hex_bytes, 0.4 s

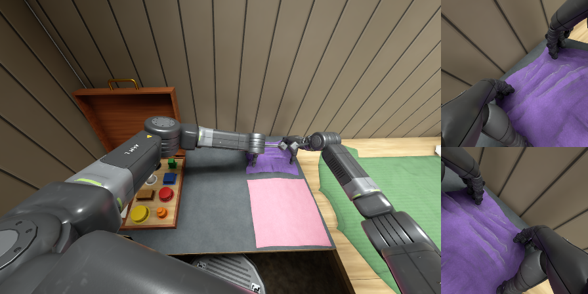R 319 594 476, -5 100 0, -22 -2 98, 90, tips 15 -5 125, 21 96 126, 4 105 125, -12 97 122, -28 98 106. L 157 595 470, 6 100 1, -12 1 -99, 96, tips 15 12 123, 21 -104 124, 4 -107 125, -12 -104 122, -28 -103 103. Base. Head 18 48. Camera 1429, 0 75 66, 100 0 0

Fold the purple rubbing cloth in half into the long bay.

8018007E67897E97F41378007DD7F98008148008008008008017EC7FF8008008008037FD7E68657F98072447F57EC801800800800801818800800800800800800800800800800800800
